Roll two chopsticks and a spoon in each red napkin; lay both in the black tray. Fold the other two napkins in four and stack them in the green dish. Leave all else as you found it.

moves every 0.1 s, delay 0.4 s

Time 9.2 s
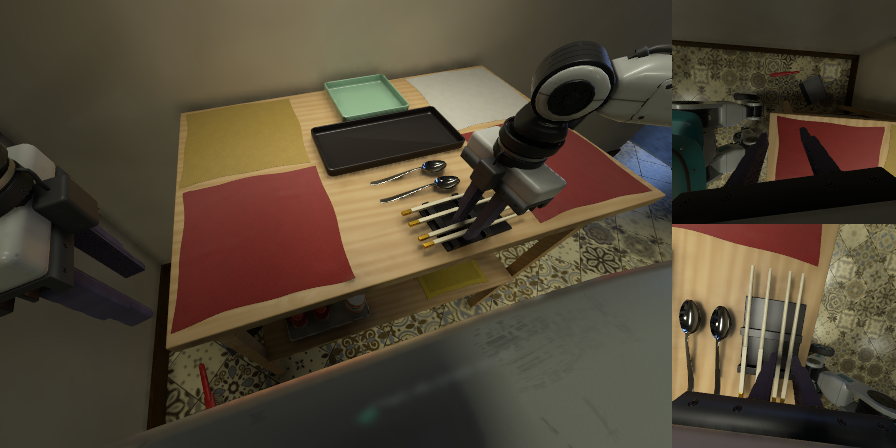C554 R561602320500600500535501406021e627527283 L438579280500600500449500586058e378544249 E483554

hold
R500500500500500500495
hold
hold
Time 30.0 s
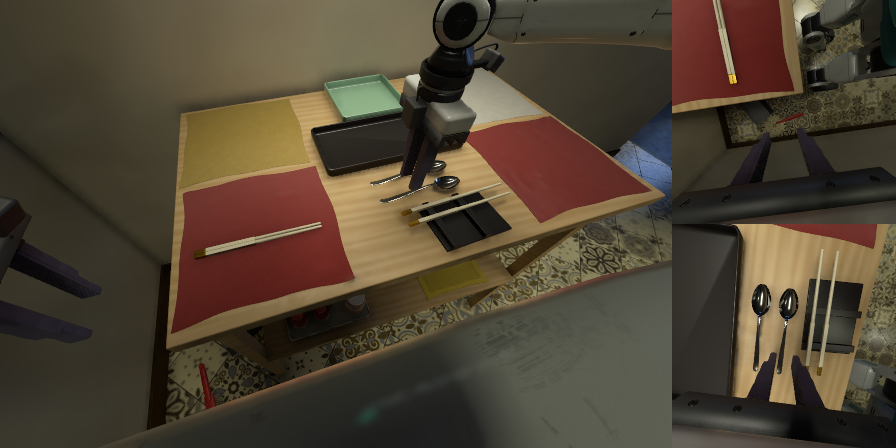C554 R541594345500600499530499405028e604516306 L416590276500600500530500405049e367534220 E483554

L500500500
R500500500
hold
hold
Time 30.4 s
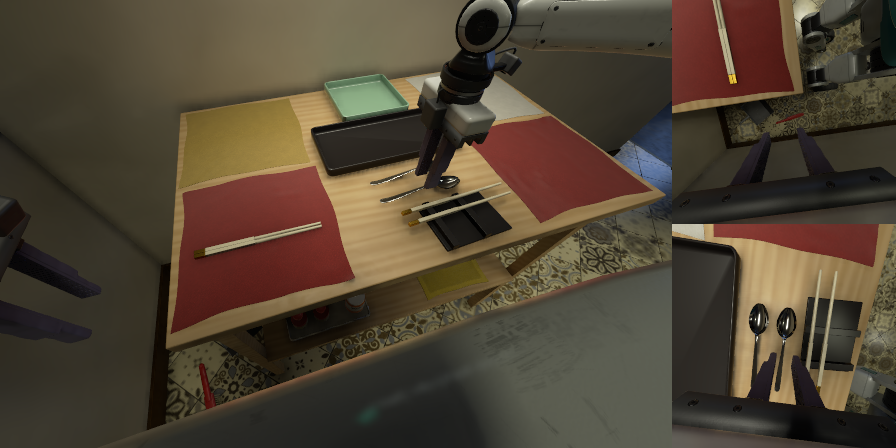C554 R547596347500600499530499405028e607518304 L416590276500600500530500405049e367534220 E483554

R500500500
R500501500
R501502501
R502505501501499500500
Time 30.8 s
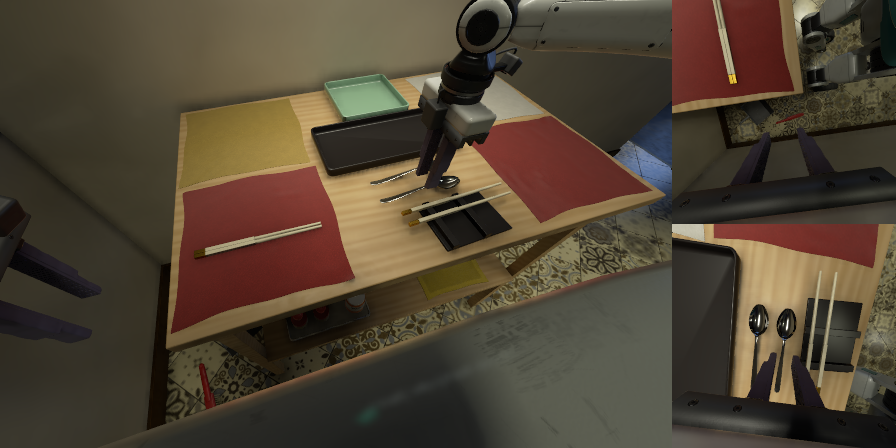C554 R547596347500600499530499405028e607518304 L416590276500600500530500405049e367534220 E483554

R503508502
R503511502
R503512502
R502512501
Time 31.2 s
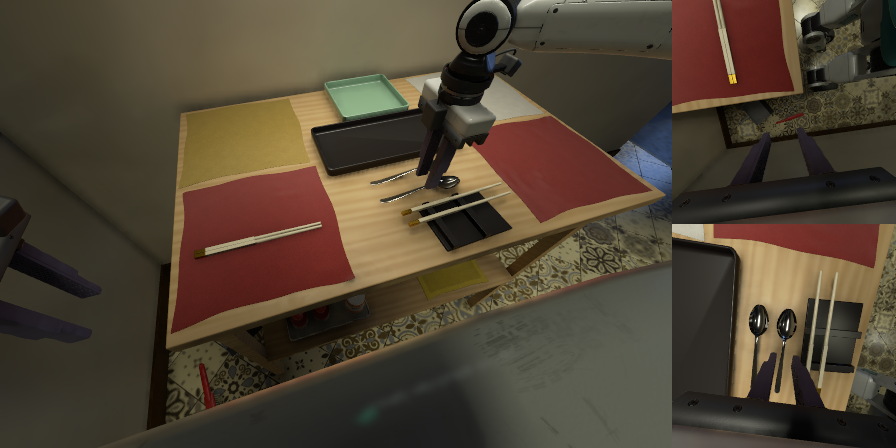C554 R547597347500600500530500405028e608519304 L416590276500600500530500405049e367534220 E483554

R501511501
R500510500
R500507500
hold
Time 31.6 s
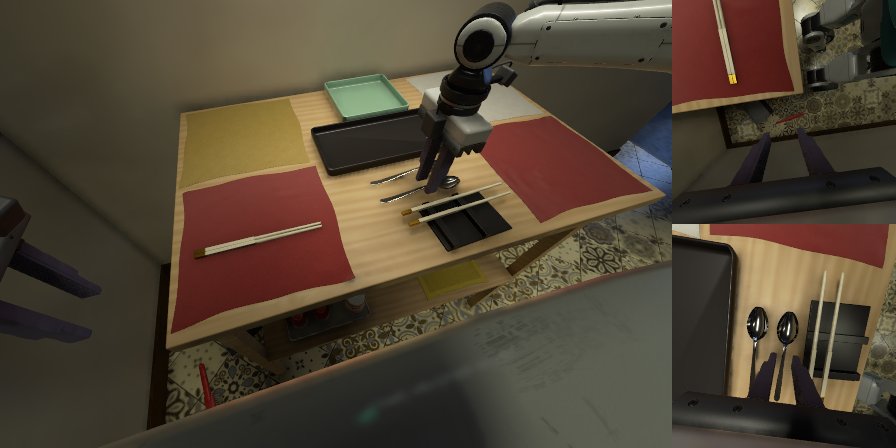C554 R548602348500600500531500405028e608520304 L416590276500600500530500405049e367534220 E483554

R500501500
R500500500500500500493
R500500500
hold
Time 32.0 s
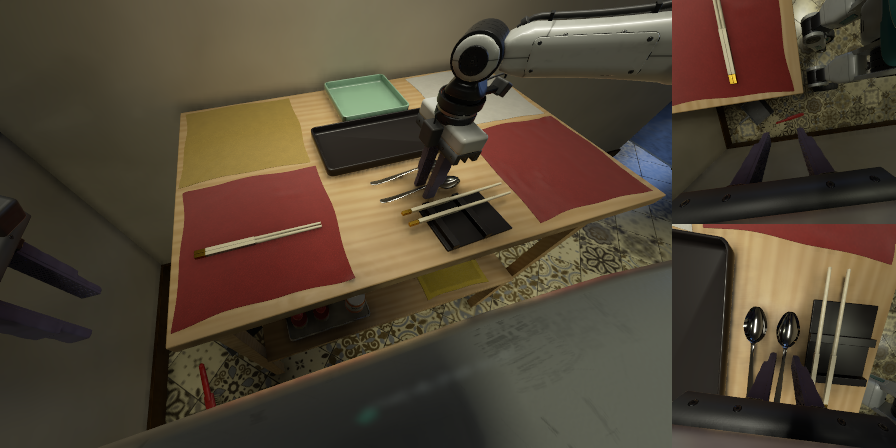C554 R548605348500600500531500405028e608522305 L416590276500600500530500405049e367534220 E483554

hold
R500500500500500500493
hold
R500500500500500500495
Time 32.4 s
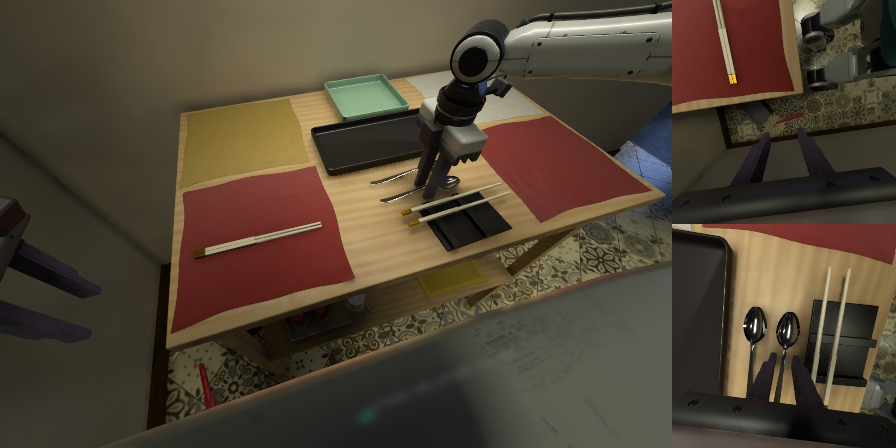C554 R548605348500600500531500405025e608522305 L416590276500600500530500405049e367534220 E483554

hold
R500500500500500500497
hold
hold
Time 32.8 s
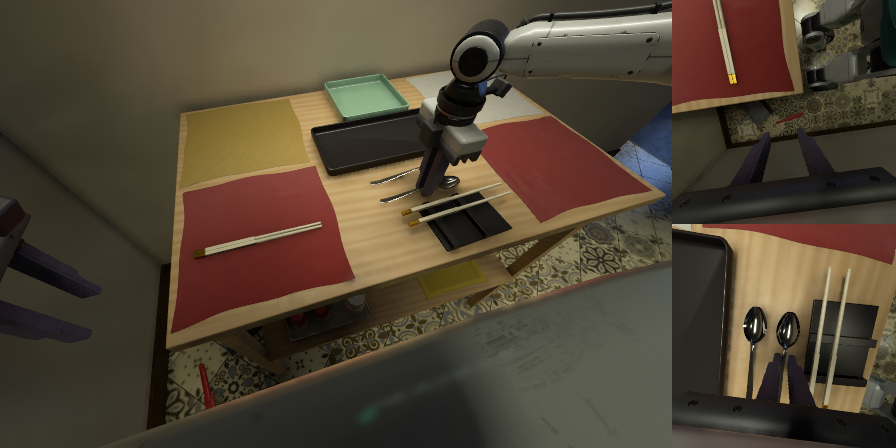C554 R548605348500600500531500405008e608522305 L416590276500600500530500405049e367534220 E483554

hold
R500496500
R500491500
R498485499
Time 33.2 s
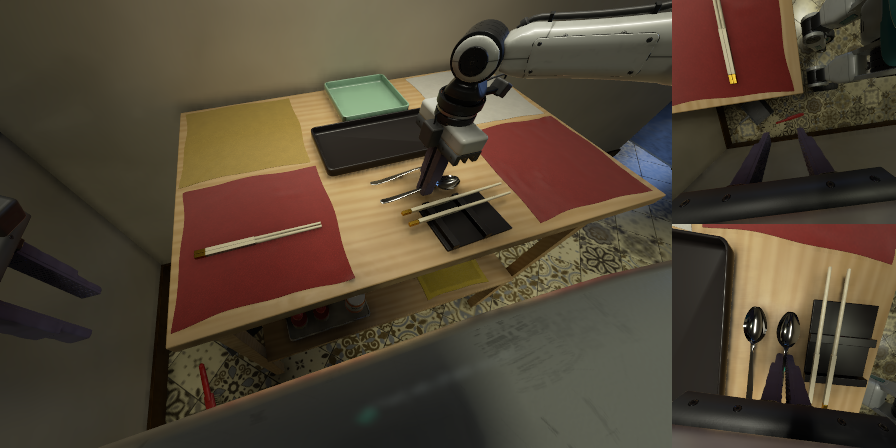C554 R548605348500600500531500405006e608522305 L416590276500600500530500405049e367534220 E483554

R496481498500501500500
R492483496e496490501
R486488494
R481493492
